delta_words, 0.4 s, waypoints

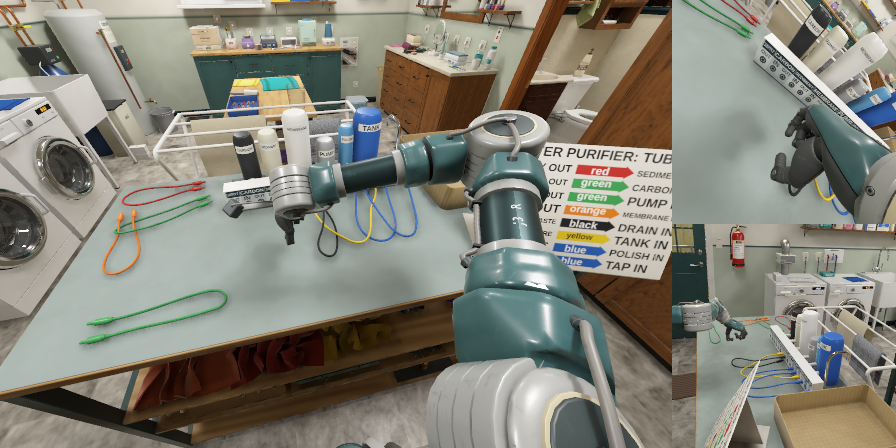R -121 436 430, 0 100 0, -31 0 95, 16, tips 17 25 107, 17 69 107, 6 43 75, -10 40 66, -22 39 60. Base. Head -36 43. Camera 1379, 0 68 73, 100 0 0

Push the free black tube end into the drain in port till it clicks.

R left 1 tipaway 0t500499500i500500500m500500500r500500500l501500499 B450438481 E500500
